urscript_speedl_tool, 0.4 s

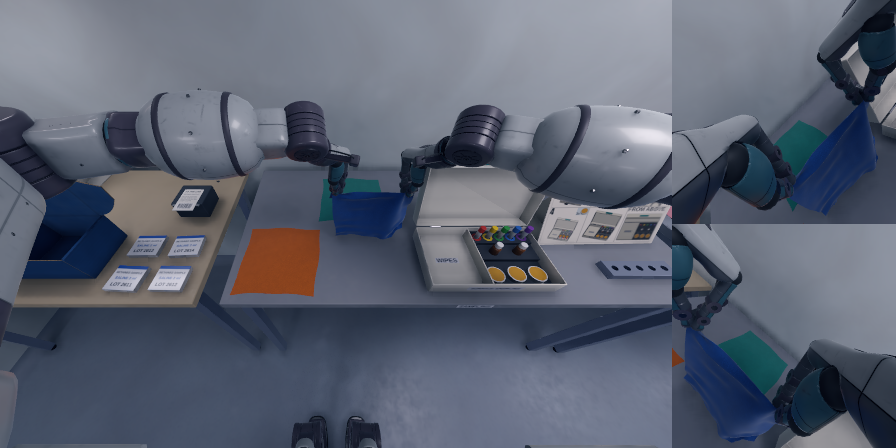R 209 434 497, 0 100 1, -22 -1 98, 0, tips 20 47 153, 31 61 154, 6 62 154. L 2 432 499, 0 100 0, -34 1 -94, 0, tips 21 -50 153, 31 -60 154, 6 -59 154. Base. Head 0 50. Camera 673, 0 77 64, 100 0 0

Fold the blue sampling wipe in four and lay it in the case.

speedl(in_tool([0.013, -0.058, 0.055, 0.00, 0.00, 0.00]), a=5) # right
rq_move(255) # right
set_thumb([0.000, 0.000, 0.000]) # right
set_index([0.000, 0.000, 0.000]) # right
set_middle([0.000, 0.000, 0.000]) # right
speedl(in_tool([0.019, 0.057, 0.057, 0.00, 0.00, 0.00]), a=5) # left
rq_move(255) # left
set_thumb([0.000, 0.000, 0.000]) # left
set_index([0.000, 0.000, 0.000]) # left
set_middle([0.000, 0.000, 0.000]) # left
set_base([0.000, 0.000, 0.000])
set_head([0.00, 0.00])
